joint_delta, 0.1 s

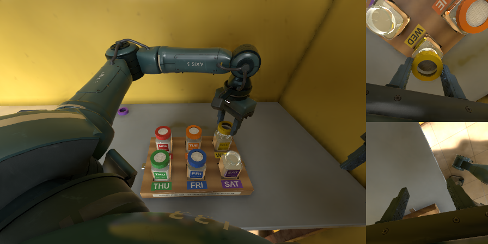R joints 113 39 -102 106 -72 88 128, 429 -145 168, 0 -1 -100, -89 -45 0, 70. L joints 99 42 -90 107 -84 93 46, 443 156 136, 4 0 -100, 34 94 1, 51. Torso joints 288. Base. Head 40 41. Camera 94 54 444, 58 48 -66, 64 -77 0

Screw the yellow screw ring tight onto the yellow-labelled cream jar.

R499500500500499499500500 L509497481500500490643490 B500500500
